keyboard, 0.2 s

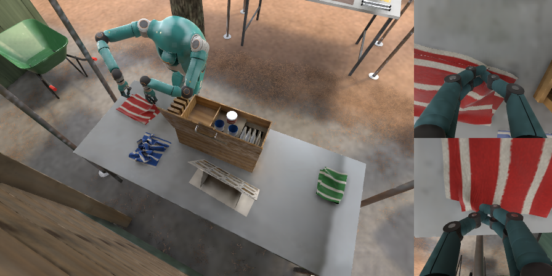R -690 1340 1165, -1 100 -1, -42 -1 -91, 0, tips 0 0 143, 12 2 145, -12 1 146. L -474 1339 1093, -2 100 1, 92 2 -39, 0, tips 0 5 145, 12 -2 146, -12 -7 146. Base. Camera 1382, -3 87 49, 100 3 0

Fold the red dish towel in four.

R> r13 s7 thumb 0 -8 5 index 0 6 4 middle 0 8 3 L> r12 s8
